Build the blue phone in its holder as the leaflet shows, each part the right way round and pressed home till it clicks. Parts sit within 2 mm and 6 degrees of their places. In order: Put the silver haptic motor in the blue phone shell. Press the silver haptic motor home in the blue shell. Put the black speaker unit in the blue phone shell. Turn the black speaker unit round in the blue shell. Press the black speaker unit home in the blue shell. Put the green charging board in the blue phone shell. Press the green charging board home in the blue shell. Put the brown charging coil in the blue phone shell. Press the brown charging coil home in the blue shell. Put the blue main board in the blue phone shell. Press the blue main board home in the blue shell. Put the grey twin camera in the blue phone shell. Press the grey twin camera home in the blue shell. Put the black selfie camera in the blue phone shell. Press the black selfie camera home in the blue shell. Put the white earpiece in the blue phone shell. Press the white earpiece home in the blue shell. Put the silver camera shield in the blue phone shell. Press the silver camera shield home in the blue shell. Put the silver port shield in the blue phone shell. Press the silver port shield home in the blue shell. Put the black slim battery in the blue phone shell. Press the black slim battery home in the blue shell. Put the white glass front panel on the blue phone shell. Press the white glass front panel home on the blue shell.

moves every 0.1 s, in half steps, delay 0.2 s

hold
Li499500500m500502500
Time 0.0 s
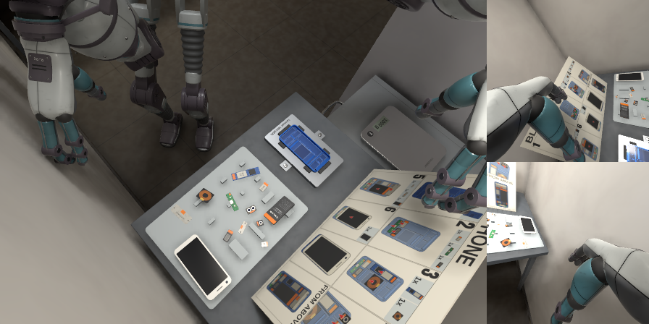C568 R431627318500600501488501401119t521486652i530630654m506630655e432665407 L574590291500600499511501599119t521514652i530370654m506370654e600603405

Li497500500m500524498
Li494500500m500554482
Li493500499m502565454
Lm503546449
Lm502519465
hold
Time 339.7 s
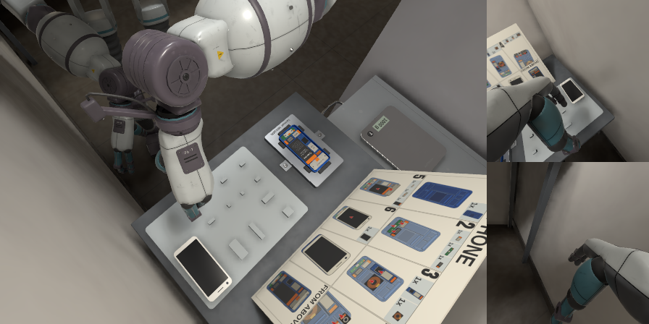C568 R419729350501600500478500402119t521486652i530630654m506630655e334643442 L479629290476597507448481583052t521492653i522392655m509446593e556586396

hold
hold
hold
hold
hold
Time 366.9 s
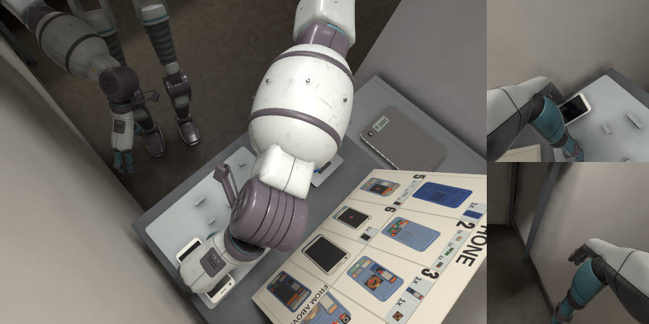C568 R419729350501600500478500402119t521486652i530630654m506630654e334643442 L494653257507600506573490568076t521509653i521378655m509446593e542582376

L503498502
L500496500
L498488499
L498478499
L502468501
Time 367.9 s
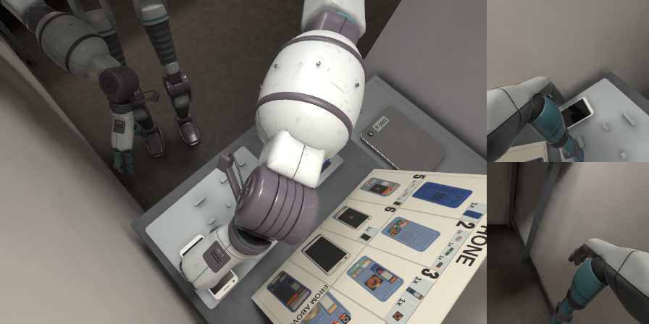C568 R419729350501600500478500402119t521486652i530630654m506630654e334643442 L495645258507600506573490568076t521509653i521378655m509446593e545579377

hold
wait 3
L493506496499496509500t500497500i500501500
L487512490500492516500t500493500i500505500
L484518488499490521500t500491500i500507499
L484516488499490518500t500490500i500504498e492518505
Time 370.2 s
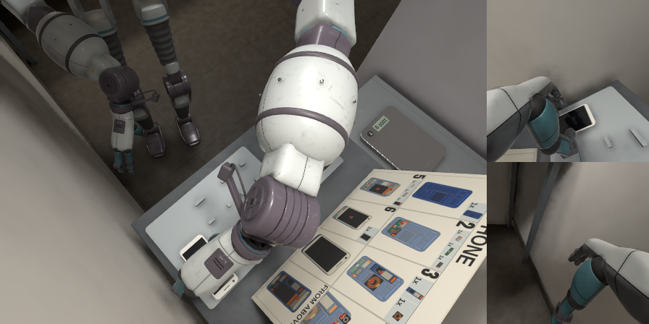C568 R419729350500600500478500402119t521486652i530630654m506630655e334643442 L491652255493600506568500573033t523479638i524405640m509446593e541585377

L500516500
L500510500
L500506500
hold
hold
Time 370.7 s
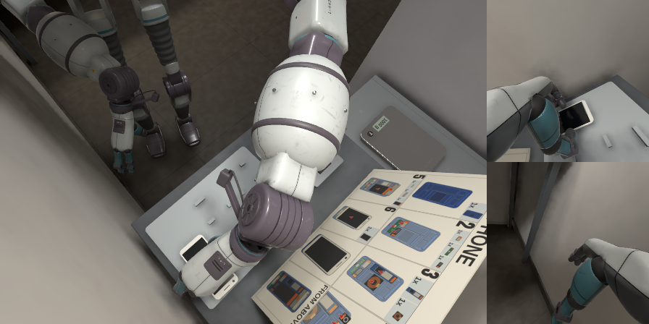C568 R419729350501600500478500402119t521486652i530630654m506630654e334643442 L490657255493600506568500573033t523479638i524405640m509446593e539587377

L500502500t501499499i500500499
L500504500t501496495i501504495
Lt501496496i501505495
Lt500499501i500501501
Lt499498502i500502502m500500498
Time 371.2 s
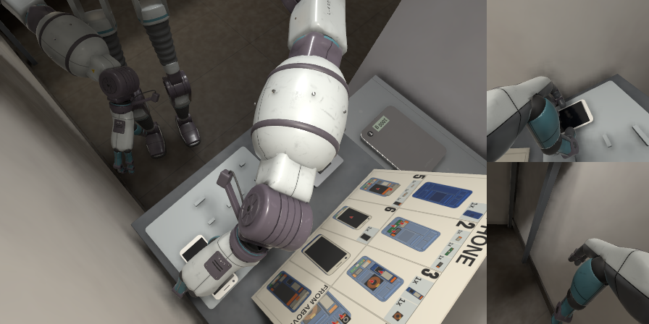C568 R419729350501600500478500402119t521486652i530630654m506630654e334643442 L491657255493600506568500573030t524477635i524406636m509446593e539587377

Li500503502m500500496
Lt500497499i501503499
Lm500500496
Li500503499m500500496
Lt500498500i500501500m500500499
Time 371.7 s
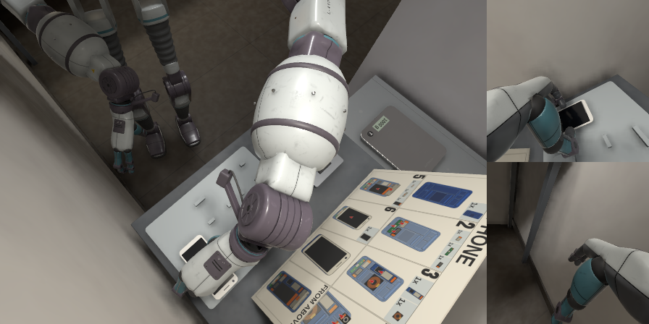C568 R419729350501600500478500402119t521486652i530630654m506630654e334643442 L490657255493600506568500573030t524477636i524407638m509446588e539587377

L500500500t500500501i500500501m500500502
Lt500501502i500499502m500500503
L500500500t499501502i499499502
L500498500t497502503i499499503
L500494500t497501503i499499503
L500490500i500499504
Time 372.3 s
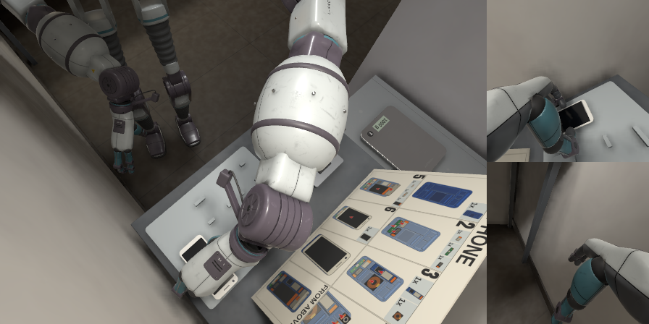C568 R419729350501600500478500402119t521486652i530630654m506630655e334643442 L490657255493600506568500573032t523479638i524406640m509446589e539587377

L502490501t501501502i500499502
L502492501i500499500m500500502
Lm500500503
hold
Lt500501499m500500502
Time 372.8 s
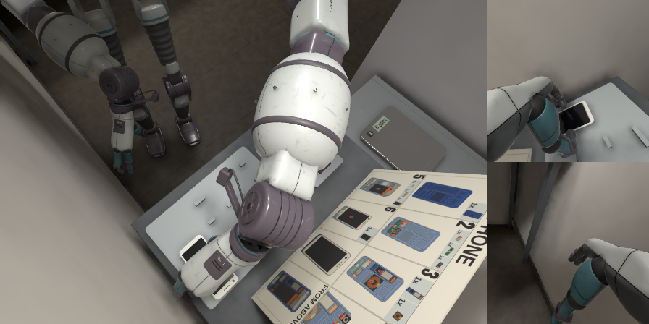C568 R419729350501600500478500402119t521486652i530630654m506630654e334643442 L490655255493600506568500573035t522480642i523404643m509446590e540586377

Li500499500
Lt500499497i500501497
Lt500497500i500502500
Lt500498498i500501498
hold
hold
Lt501501499
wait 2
L500506500
L498512499
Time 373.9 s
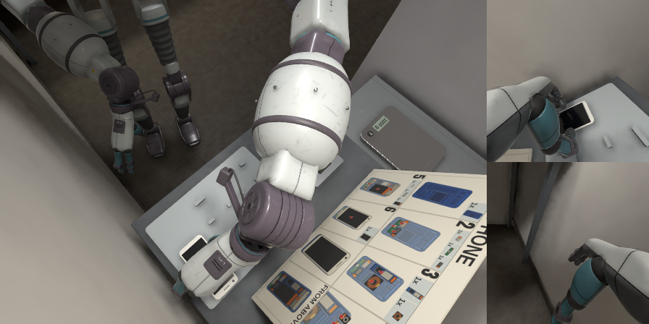C568 R419729350501600500478500402119t521486652i530630654m506630654e334643442 L491655255493600506568500573033t524479638i523405640m509446593e540586377

L498512499
L500508500
L500502500
hold
hold
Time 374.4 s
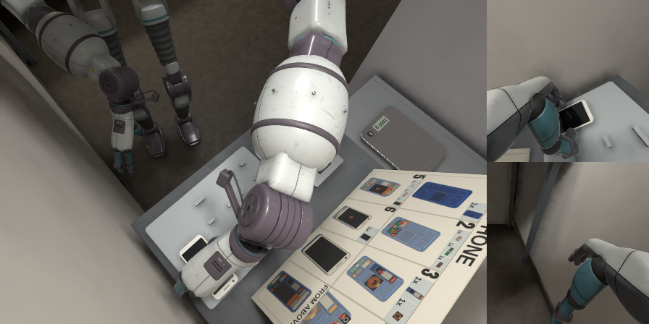C568 R419729350501600500478500402119t521486652i530630654m506630654e334643442 L491657255493600506568500573033t524479638i523405640m509446593e539587377

hold
Lt500498497i500502497
L500502500t500495495i501505495
hold
Lt500500501i500500501
Lt499499502i500504500m500500499
Lt500497501i501506499m500500496
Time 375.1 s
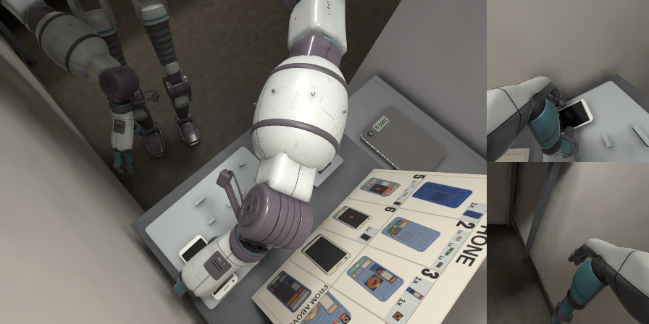C568 R419729350501600500478500402119t521486652i530630654m506630654e334643442 L490657255493600506568500573031t524477635i524405637m509446593e539587377

Lt500494500i501506499
Lm500500496
Lt501494498i501506498m500500496
Lt500497499i500503499m500500499
L500500500t500501500i500500499m500500502
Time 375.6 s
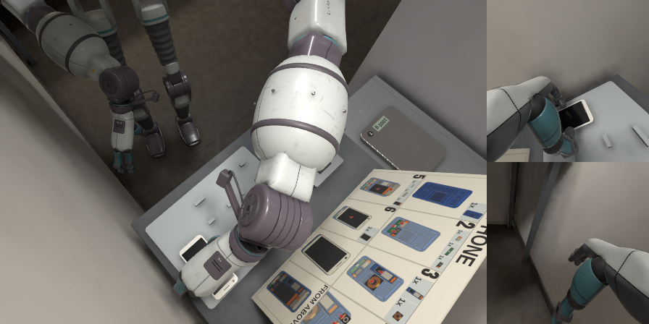C568 R419729350501600500478500402119t521486652i530630654m506630654e334643442 L490657255493600506568500573030t524477637i524407637m509446588e539587377

L500498500t500501501i500499501
Lt499501502i499499502
L500496500t499502503i499498503
L500494500t499502504i499498504
L500492500t499501502
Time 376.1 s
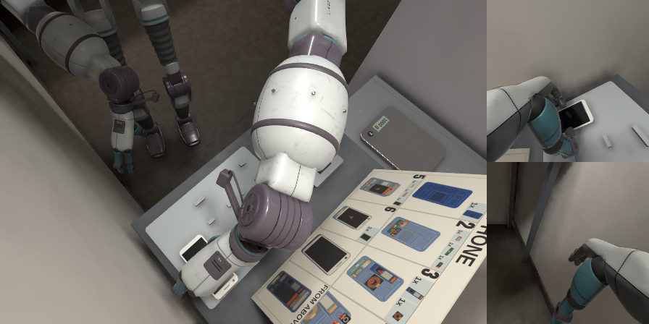C568 R419729350501600500478500402119t521486652i530630654m506630654e334643442 L490656255493600506568500573032t523479638i524406639m509446589e539587377

L501490498t499501502m500500502
L500492500t500500501i500499501m500500503
Lm500500503
hold
hold
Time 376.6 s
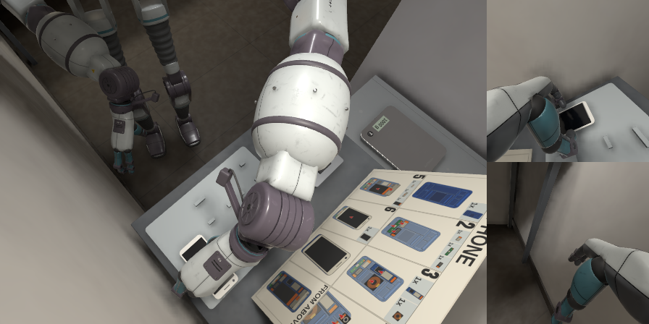C568 R419729350501600500478500402119t521486652i530630654m506630655e334643442 L490654255493600506568500573035t522481642i523403642m509446591e540587377

Lt500499499i500501500
Lt500497499i500504500m500500499
Lt500500499i500501500m500500501
Lt500498499i500502499m500500499
Lt501496499i501504499m500500496
Lt501495499i501505499
Lt501496499i501504499m500500496
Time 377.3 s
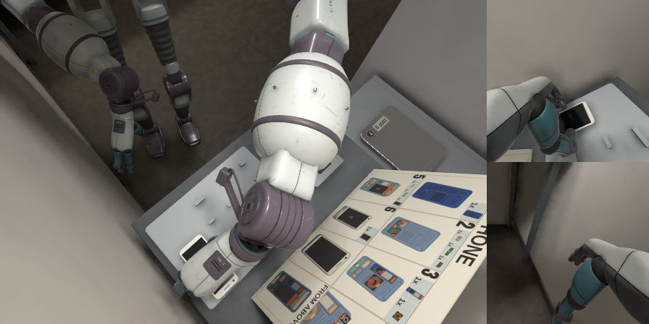C568 R419729350501600500478500402119t521486652i530630654m506630654e334643442 L490654255493600506568500573030t523477640i523407642m509446591e540587377

Li500502499m500500496
Lt500505500i499494500m500500505
Lt500506499i499494499
hold
hold
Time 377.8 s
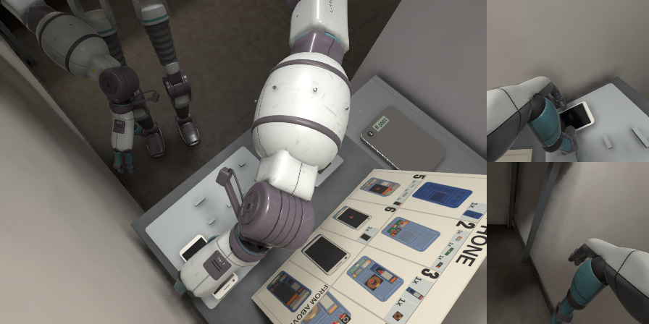C568 R419729350501600500478500402119t521486652i530630654m506630655e334643442 L490654255493600506568500573031t524478639i523406641m509446591e540587377

L501506498
L501512498499498502500
L500512500
L499508502500500500500
hold
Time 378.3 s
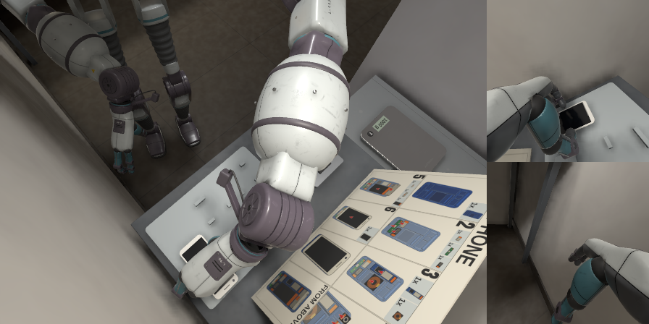C568 R419729350501600500478500402119t521486652i530630654m506630654e334643442 L490656255493600505568501574034t524480638i523405640m509446593e539588377

L500500500
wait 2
L500502500t500496495i501503495
Lt500495495i501505495
Lt500495496
Lt499500502i500502501
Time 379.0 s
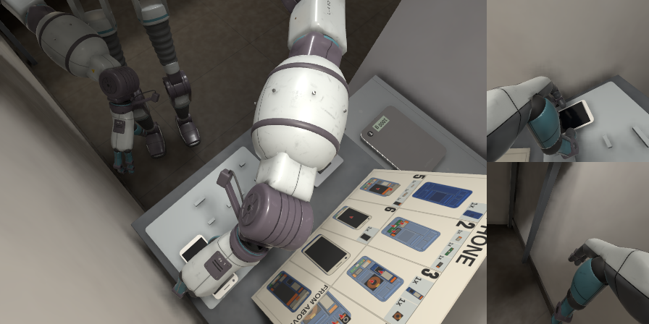C568 R419729350501600500478500402119t521486652i530630654m506630654e334643442 L491657255493600506568501573031t524477636i524407637m509446593e539588377

L500500500t500499502i501505500m500500498
Lt500496501i501507499m500501496
Lt501494499
Lm500500496
Li501506498m500500496
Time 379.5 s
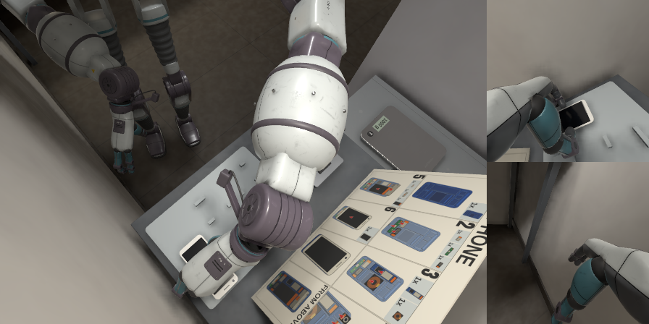C568 R419729350501600500478500402119t521486652i530630654m506630654e334643442 L490657255493600505568501573031t524478637i524407637m509446590e539588377

L500498500m500500496
L500494500m500500496e505492499
L502484501e509488501
L505474503m500500496e514486504
L517472522e529490522
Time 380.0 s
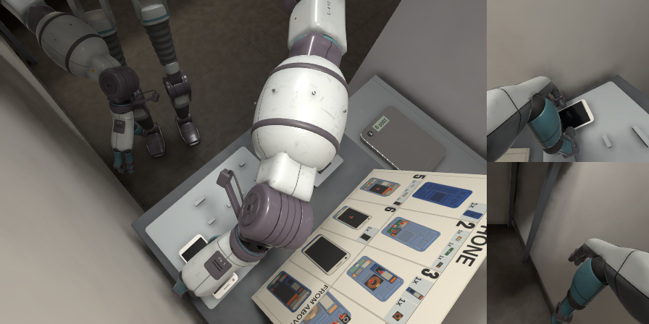C568 R419729350501600500478500402119t521486652i530630654m506630654e334643442 L490656255493600506568501573031t524478637i524407637m509446584e540586377

L538476549e551492547
L559482573t499494498m500499498e566496572
L573490588e572498590
L579500598e570498598
L579502601e568494601
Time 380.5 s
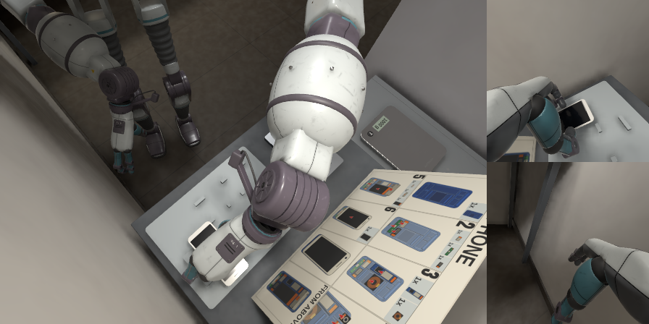C568 R419729350501600500478500402119t521486652i530630654m506630654e334643442 L499650265494600505568501573031t524478637i524407637m509446580e553585390

L578500600m500499499e562490600
L578502600e556488601
L580500599e552484601
L581500598e545480599
L580504599e541480599
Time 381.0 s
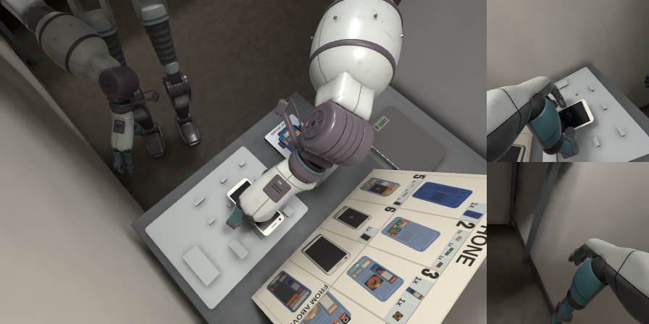C568 R419729350501600500478500402119t521486652i530630654m506630655e334643442 L519650290494600505568501573032t524478636i524407637m509444578e568582416

L579502598502498501500e537476599
L575502594e531474593
L568500585e523472582
L554502570e518478564
L540504550e512484547
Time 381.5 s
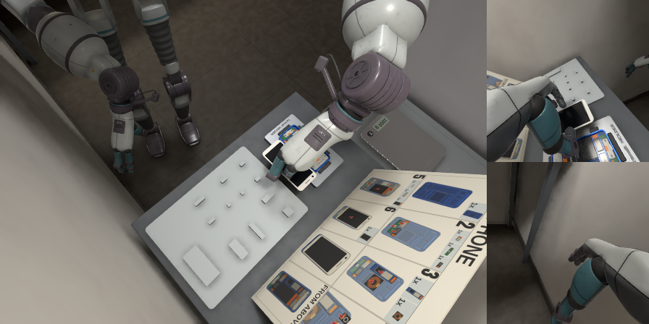C568 R419729350501600500478500402119t521486652i530630654m506630654e334643442 L538650314494600505567501574032t524478636i524407637m509444578e577576440

L525504529
L512500512
L502500504502500501500
hold
hold
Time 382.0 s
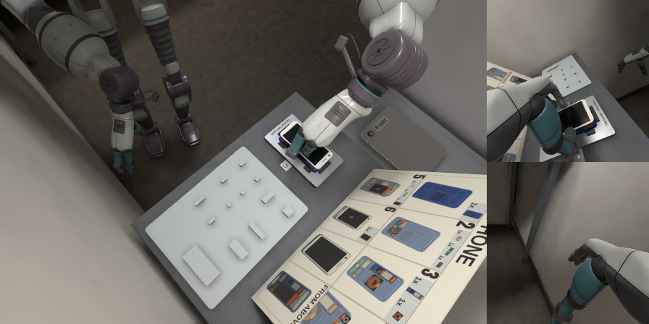C568 R419729350501600500478500402119t521486652i530630654m506630654e334643442 L546651323493600505567501574032t524478636i524407637m509444578e579574446

hold
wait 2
L500506500499502497500
L500514500
L499516502499502497500
L502514501499502497500
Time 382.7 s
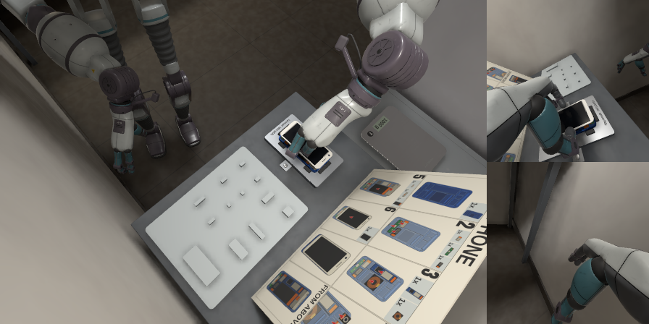C568 R419729350501600500478500402119t521486652i530630654m506630654e334643442 L546652323494600505568500573032t524478636i524407637m509444578e579574446

L502510501
L500508500
L500504500
hold
L500500500
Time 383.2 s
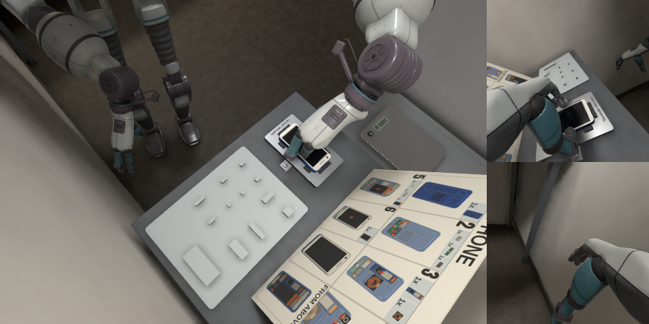C568 R419729350501600500478500402119t521486652i530630654m506630655e334643442 L546655324495600505569500573032t524478636i524407637m509444578e578575446

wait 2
Lt500496499i500503499
Lt499500500i500501500
Lt500501501i500499501
Lt499501502i500499502
Lt500502503i500498503
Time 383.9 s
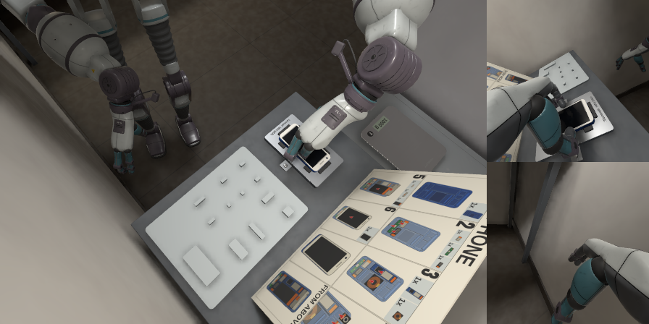C568 R419729350501600500478500402119t521486652i530630654m506630655e334643442 L546655324495600505569500573032t523478637i524407637m509444578e578575446

Lt499501503i499498504m500501506
Lt499501502m500501507
Li499499501m500500507
Lt501500500m500500507
hold
hold
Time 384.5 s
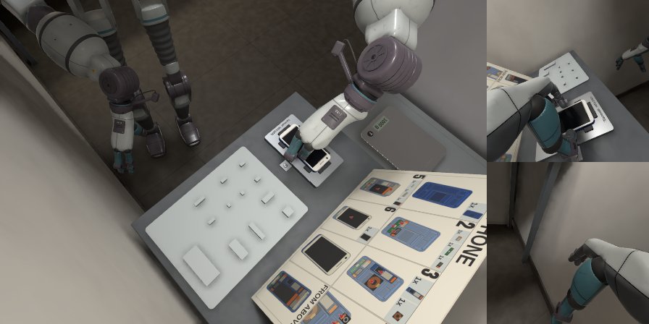C568 R419729350501600500478500402119t521486652i530630654m506630654e334643442 L546655324495600505569500573035t522480640i523404642m509445586e578575446

hold
L500498500t498504506i499497506
Lt498506510i498493511m500500502
L500492500t498508511i499495510
L500488500t498507507i499491507m500500502
L500484500t499504503i500491504
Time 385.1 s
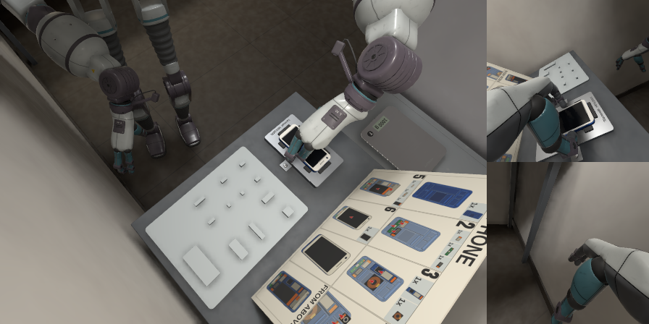C568 R419729350501600500478500402119t521486652i530630654m506630654e334643442 L546654323495600505569500573042t522486648i522400650m509446591e579574446

L502476501t500503501i500495501
L509468505500500496500t503502500i500500499
L515470514502500492500t501502500i500501499
L524476519504498489500
L530486525505498487500
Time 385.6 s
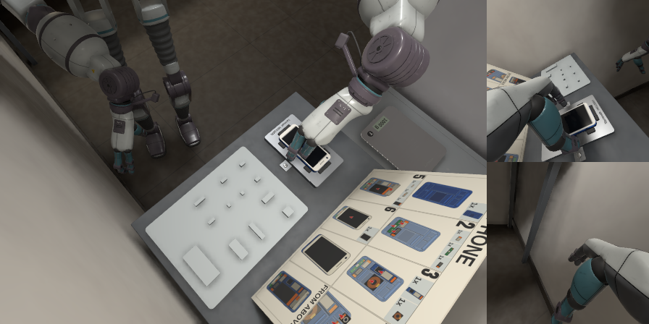C568 R419729350501600500478500402119t521486652i530630654m506630655e334643442 L547648324497600505569498573053t522492653i521391654m509446592e580571448

L531492526505500487500
L528496524504500489500
L522498518
L519498516502500497500
L511500509
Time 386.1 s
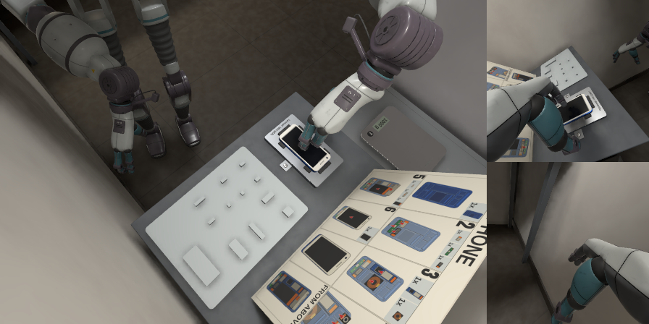C568 R419729350501600500478500402119t521486652i530630654m506630654e334643442 L554645330507599509567489573053t521492653i521392654m509446592e581567452

hold
hold
hold
hold
hold
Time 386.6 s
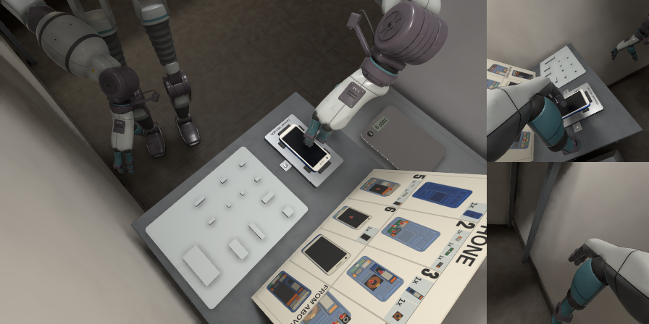C568 R419729350501600500478500402119t521486652i530630654m506630654e334643442 L556645332508599509567488573053t521492653i521392654m509446592e582567453

hold
L500508500
L500514500e501498498
L500518500
L501512498498500499500
L500514500
L499516502
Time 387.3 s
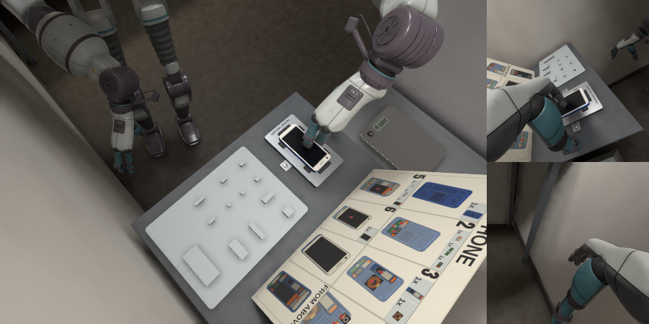C568 R419729350501600500478500402119t521486652i530630654m506630654e334643442 L556648331508599509567488573053t521492653i521392654m509446592e582567452

L501520503
L502526504
L504532505
L504536505i501499501
Li501498501
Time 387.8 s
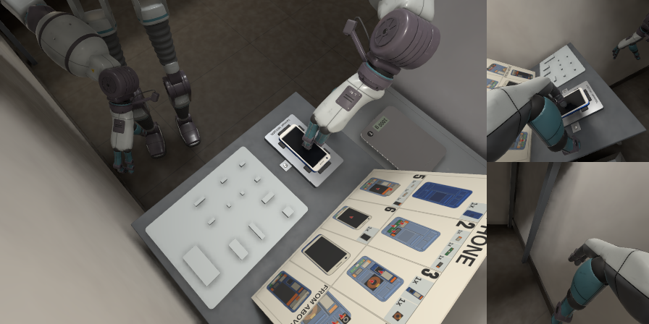C568 R419729350501600500478500402119t521486652i530630654m506630654e334643442 L556649331507600506567491573053t521492653i521393654m509446592e581568453

hold
Li501497501
Li501496501
hold
L502520504t500502500i501493500
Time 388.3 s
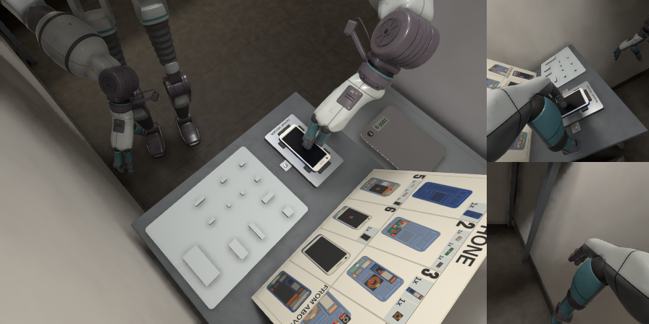C568 R419729351501600500478500402119t521486652i530630654m506630654e334643443 L556649331505600504567493574052t521492653i521394655m509446592e581568454

L502500504t500506500i502488500
L502470513509494493500t500509500i502484499
L499436529505484496500i502483499
L497406559497468501500i500495500
L494408592493454503500i499504500
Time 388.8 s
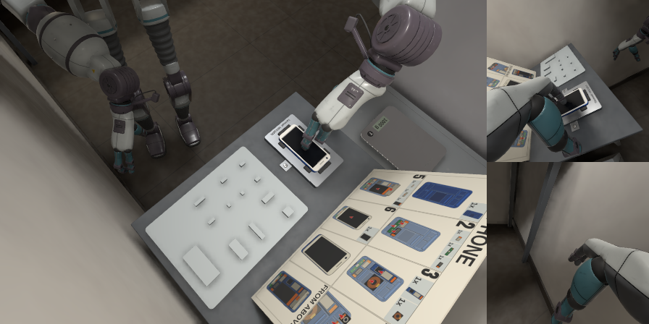C568 R419729349500600500478500402119t521486652i530630654m506630654e334643442 L557644334506600507564490576069t521501653i523377654m509446592e583564457

L495420606492448505500t500501500i499507500
L495430602491448507500
L496444581491456507500
L495460560493468503500
L495476536496480502500
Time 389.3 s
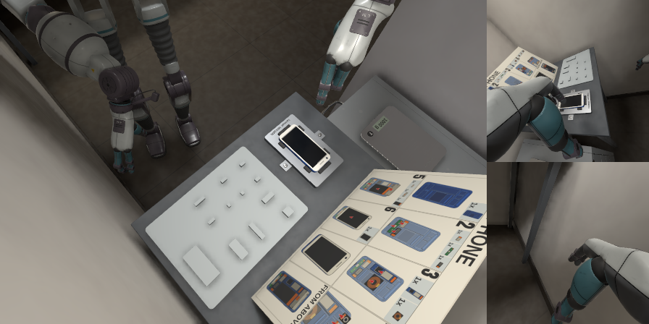C568 R419729350501600500478500402119t521486652i530630654m506630655e334643442 L555624357501600501528499596068t521503653i522382654m509446592e582539488

L498490515
hold
hold
hold
hold
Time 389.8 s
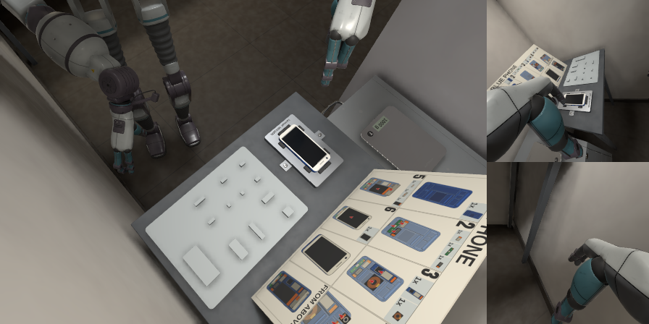C568 R419729350501600500478500402119t521486652i530630654m506630654e334643442 L555621361500600499519501598068t521503653i522382654m509446592e581533493

L499500502
hold
L501502503
hold
hold
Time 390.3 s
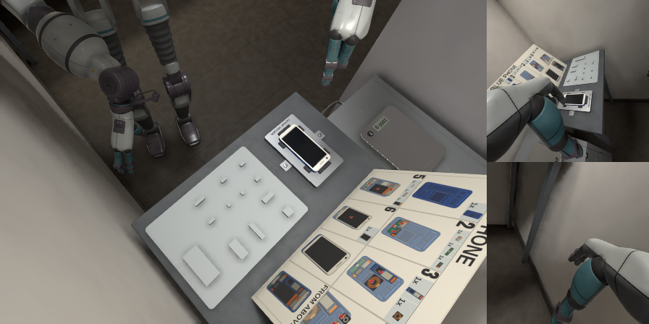C568 R419729350501600500478500402119t521486652i530630654m506630654e334643442 L555620361500600500520500598068t521503653i522382654m509446592e581533494

L500500500
hold
hold
hold
hold
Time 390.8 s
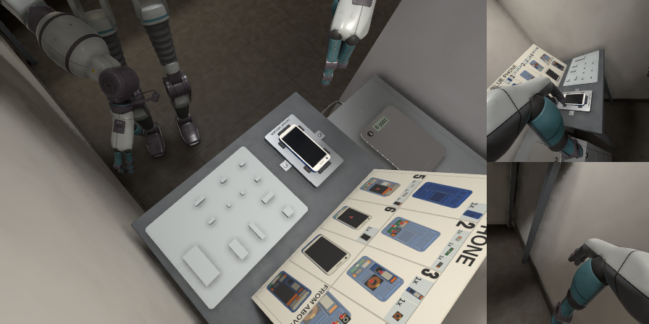C568 R419729350501600500478500402119t521486652i530630654m506630654e334643442 L555620361500600500520500598068t521503653i522382654m509446592e581533494

hold
hold
hold
hold
hold
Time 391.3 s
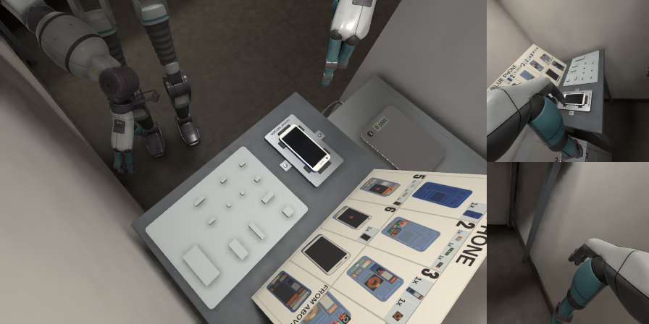C568 R419729350501600500478500402119t521486652i530630654m506630654e334643442 L555620361500600500520500598068t521503653i522382654m509446592e581533494

done
